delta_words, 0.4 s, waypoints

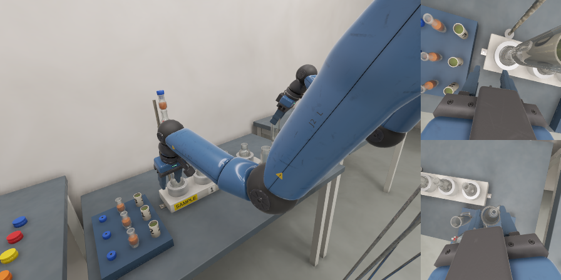R 269 296 880, -41 86 30, 59 0 80, 40. L -181 399 607, -23 93 30, 79 0 61, 48. Camera 533, -4 39 92, 100 9 0

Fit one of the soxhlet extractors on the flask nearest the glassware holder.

R left 61 up 28 away 3 cw 25 close 10 L left 124 down 21 away 13 tipaway 5 ccw 8 tipleft 5
